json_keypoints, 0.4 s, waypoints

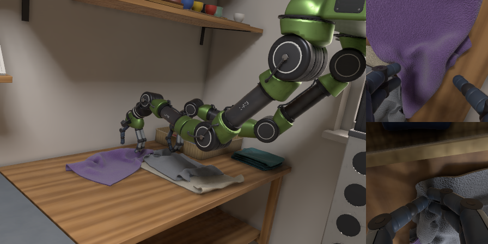R 716 -38 33, 3 13 -99, -100 6 -3, 0, tips 0 -7 142, 12 8 145, -12 8 145. L 763 183 70, 11 0 -99, 99 13 11, 76, tips 0 47 145, 12 -46 147, -12 -46 147. Base. Camera -284 1087 533, 63 -74 -23, -73 -67 13
{"right": {"points": [712.2, -53.2, 151.8, 726.3, -38.1, 33.1, 706.3, -37.0, 32.6], "thumb": [0.0, -6.8, 142.2], "index": [11.5, 7.8, 145.1], "middle": [-11.5, 8.0, 145.1]}, "left": {"points": [750.1, 183.5, 189.2, 810.7, 189.5, 75.1, 716.0, 177.1, 64.7], "thumb": [0.0, 47.2, 145.5], "index": [11.5, -45.9, 146.6], "middle": [-11.5, -45.9, 147.0]}, "base": [0.0, 0.0, 0.000]}

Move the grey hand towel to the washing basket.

{"right": {"points": [712.4, -53.1, 152.0, 726.4, -38.0, 33.3, 706.5, -36.8, 32.8], "thumb": [0.0, 10.9, 132.3], "index": [11.5, -8.2, 137.5], "middle": [-11.5, -8.3, 137.2]}, "left": {"points": [735.4, 135.0, 196.0, 804.5, 132.0, 83.9, 697.1, 126.7, 70.3], "thumb": [0.0, 54.0, 145.5], "index": [11.5, -52.8, 146.6], "middle": [-11.5, -52.8, 147.0]}, "base": [0.0, -0.1, 0.000]}
